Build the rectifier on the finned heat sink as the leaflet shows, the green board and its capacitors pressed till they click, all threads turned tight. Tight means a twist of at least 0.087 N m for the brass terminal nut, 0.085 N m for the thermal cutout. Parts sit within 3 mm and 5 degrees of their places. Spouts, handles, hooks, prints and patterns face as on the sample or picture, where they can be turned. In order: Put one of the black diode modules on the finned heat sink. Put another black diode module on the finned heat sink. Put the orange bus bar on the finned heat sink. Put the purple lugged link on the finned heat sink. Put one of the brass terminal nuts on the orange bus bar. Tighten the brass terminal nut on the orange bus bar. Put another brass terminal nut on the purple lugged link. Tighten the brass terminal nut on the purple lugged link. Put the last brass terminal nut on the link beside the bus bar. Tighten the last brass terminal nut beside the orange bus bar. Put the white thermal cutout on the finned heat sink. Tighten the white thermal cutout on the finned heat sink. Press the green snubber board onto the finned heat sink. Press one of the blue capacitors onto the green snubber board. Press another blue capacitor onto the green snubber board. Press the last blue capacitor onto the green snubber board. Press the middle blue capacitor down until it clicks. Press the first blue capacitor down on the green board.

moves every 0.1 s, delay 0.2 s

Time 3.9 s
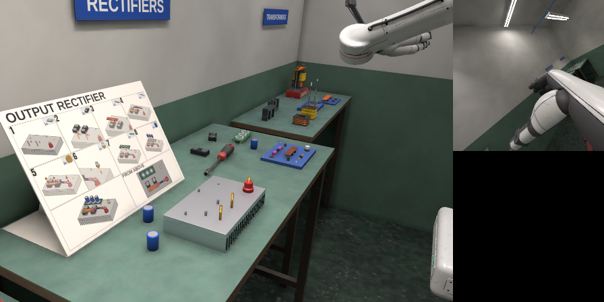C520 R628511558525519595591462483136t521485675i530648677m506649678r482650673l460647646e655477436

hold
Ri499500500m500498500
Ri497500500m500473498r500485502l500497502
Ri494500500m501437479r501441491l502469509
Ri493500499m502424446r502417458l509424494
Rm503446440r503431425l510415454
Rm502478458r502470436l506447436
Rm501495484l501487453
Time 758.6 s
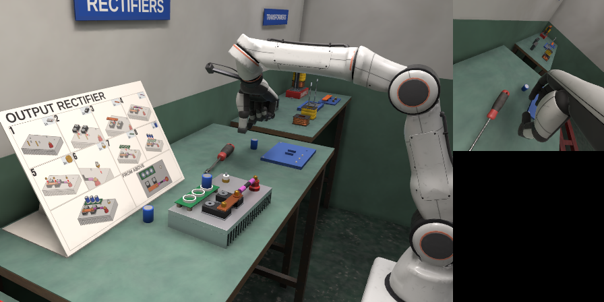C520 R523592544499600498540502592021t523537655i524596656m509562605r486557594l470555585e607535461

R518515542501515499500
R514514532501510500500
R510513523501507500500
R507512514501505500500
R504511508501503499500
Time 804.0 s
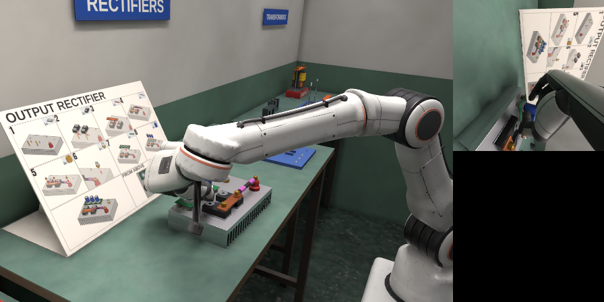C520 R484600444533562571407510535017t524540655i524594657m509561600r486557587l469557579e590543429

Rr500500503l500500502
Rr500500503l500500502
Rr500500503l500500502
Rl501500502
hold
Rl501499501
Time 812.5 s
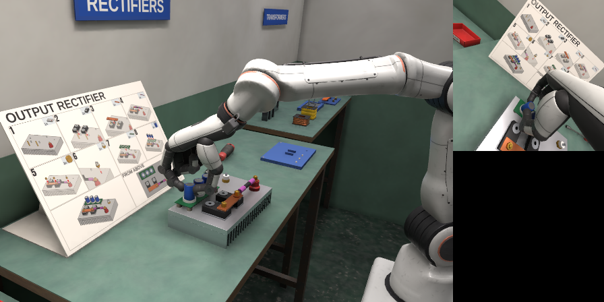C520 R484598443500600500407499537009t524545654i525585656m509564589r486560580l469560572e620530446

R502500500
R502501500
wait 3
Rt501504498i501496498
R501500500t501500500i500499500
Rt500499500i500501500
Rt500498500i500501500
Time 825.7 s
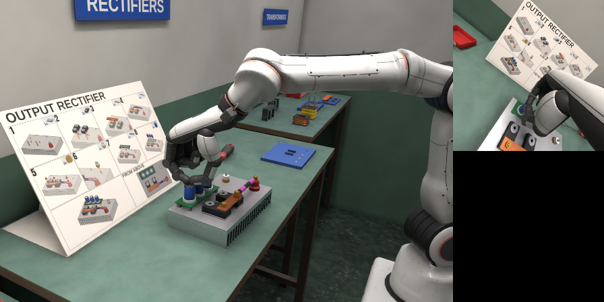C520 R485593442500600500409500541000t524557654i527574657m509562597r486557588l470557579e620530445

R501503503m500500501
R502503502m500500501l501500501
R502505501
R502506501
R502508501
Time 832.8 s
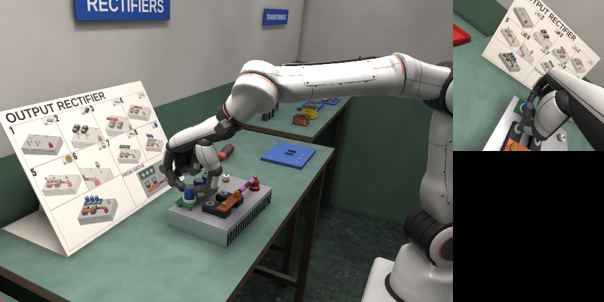C520 R484598443501600500411501546008t525545654i525586656m509562591r486558581l469559573e619530445

hold
R501499500t500505498i500494498r499502499
R501500500t500504499i500496499
Rt500501500i500499500r500500499
Rt500499500i500501500r501499500
Rt500498500i500502500
hold
Rt500497500i500502500
Rt500495500i499506500m500499503r500499502l500499502
Rt500495500i499507499m500499508r500496504
Rm500499508r499498508l501497507
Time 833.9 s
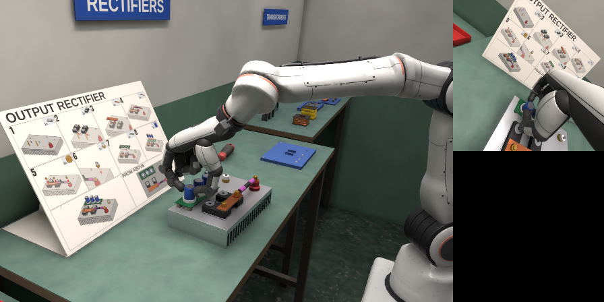C520 R484598443500600500411500546012t524542655i525589657m509564589r486560580l469560572e619530445

Rt500499500i500502500m499500509l501498504
Rm499500508r500499505l501498507
Rm500499507r500500503l501499506
Rr500500503
Rr500500503
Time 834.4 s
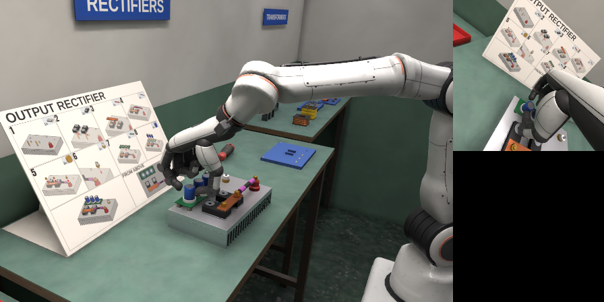C520 R484598443501600500411500546020t524538655i524596657m509563601r486557588l469556579e619530445

Rr500500503l500500501
hold
hold
R503499504
R505499507
R507499509
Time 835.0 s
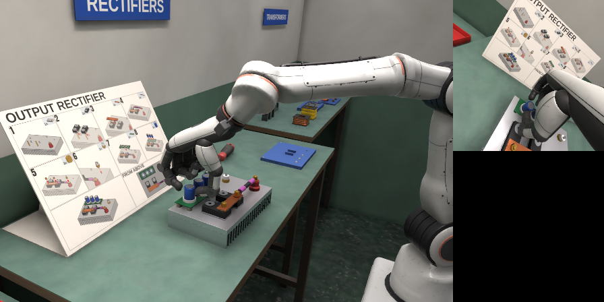C520 R484598443501600500411500546019t524538655i524596657m509562605r486557593l470556584e619530445

R508500510
R507500511
R506499511
R505499509
R505499506
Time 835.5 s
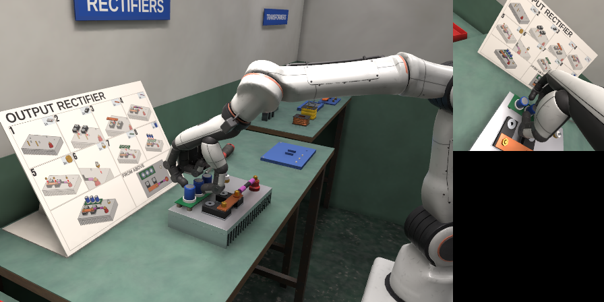C520 R487599448500600500411500546019t524538655i524596657m509562605r486557593l470556584e622530446

R504499505
R503499504
hold
hold
Rt500503500i500497500
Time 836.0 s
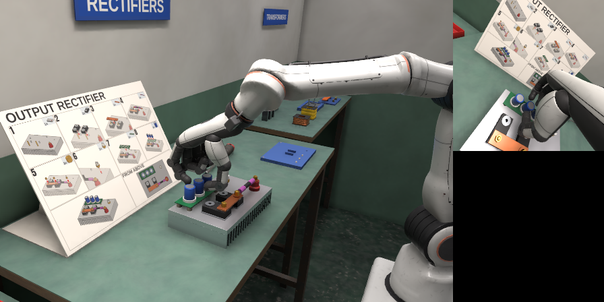C520 R489599451500600500411500546019t524538655i524596657m509562605r486557593l470556584e624530446

Rt500505500i500495500
Ri500495500
Ri500495500
Rt500502500i501495500
Ri501495500
Rt500503500i501495500
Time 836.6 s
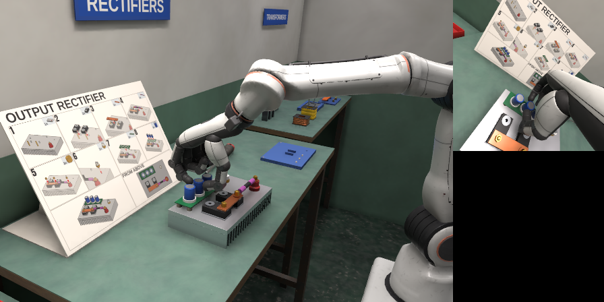C520 R489599451500600500411500546012t524542655i525590657m509561605r486557593l470556584e624530446

Rt500499499i500499499
Rt500501499i500498498m500500499r500501499l501500499
Rt501504498i501496497m500500495r500500496l501501496
Rr500500496
Rt501505499i501495499m500500495r500500496l501501496
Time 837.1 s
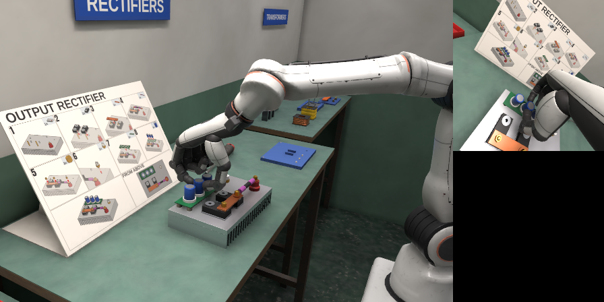C520 R489599451500600500411500546010t524543654i525586656m509562605r486557593l470556584e624530446

Ri500495499m500500496r500500496l501501497
Rm500500496r500501496l501501497
Rt500505498m500500496r500501496l500500497
Rm500500496r500501496l500500497
R501498500i501495498m500500496r499501496l500501497
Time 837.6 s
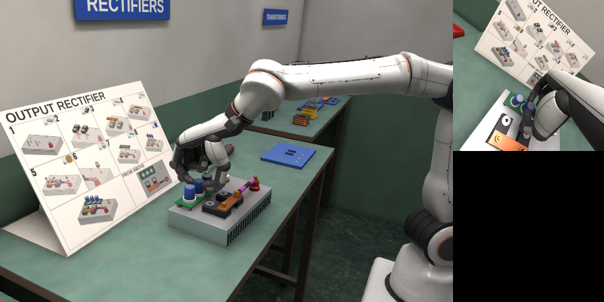C520 R489599451500600500411500546008t524544654i525585657m509562597r486557586l470557578e624530446

R501497500m500501496r499501497l500501497
hold
R502498501m500502498r500502498l500501498
hold
hold
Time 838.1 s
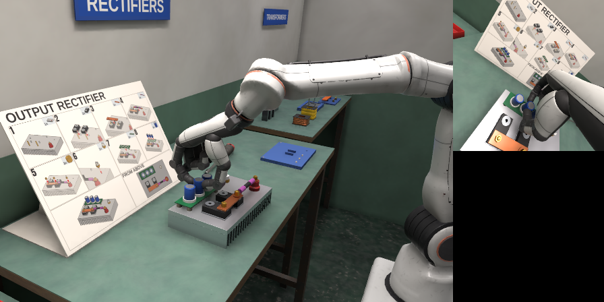C520 R489598451500600500411500546008t524544654i525585657m509563591r486558581l469558574e624530446

Rm500500499r499502499
hold
Rt501506498i501494497
R501497500t501508497i501492496
R501496500i501491496
R501494500t502509497
R501494501
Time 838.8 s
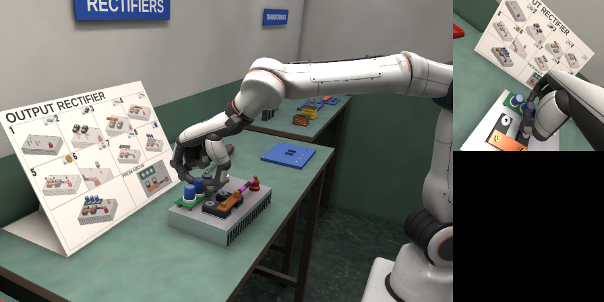C520 R489598451501600500411500546009t524545654i525585656m509564589r485561579l469559572e624530446

R501495501
R501496501
hold
hold
hold
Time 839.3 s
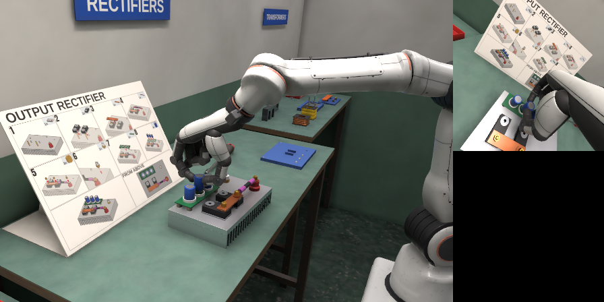C520 R489595451500600500411500546008t525545654i525585656m509564589r485561579l469559572e624530446

R501501500
R501503500
R501504500
hold
R500501501
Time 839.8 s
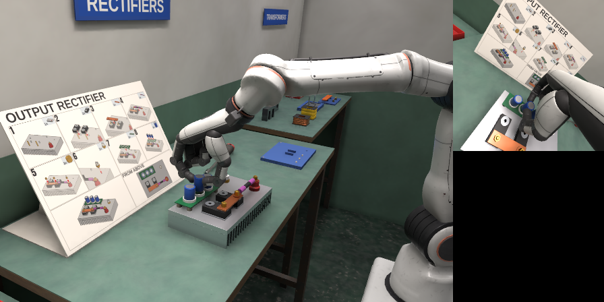C520 R489596451501600500411501546008t525545654i525585656m509564589r485561579l469559572e624530446

R500501501
R501502501
R502502500
R501502500
hold
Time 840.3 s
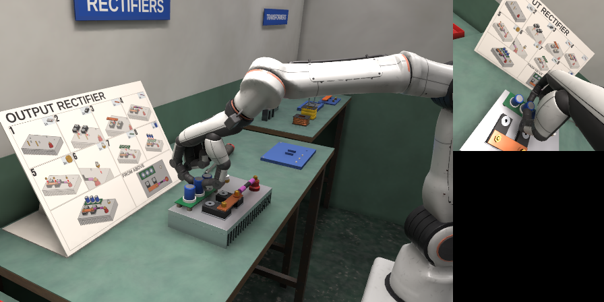C520 R489598451501600500411500546008t525545654i525585656m509564589r485561579l469559572e624530446

hold
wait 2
Rt500505498i501495498
Rt500500499i500499500
Rt500499500i500501500
Rt500498500i500502500
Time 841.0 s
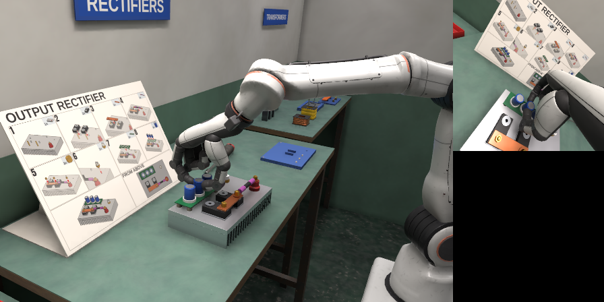C520 R489598451500600500411500546008t525545654i525585656m509564589r485561579l469559572e624530446

Ri500502500
Rt500497500i499502500
Rt500496500i499503500
Rt500498500i499504499m500499504r500499502l500499502
Rt500501500m500498509r501495505l500500505
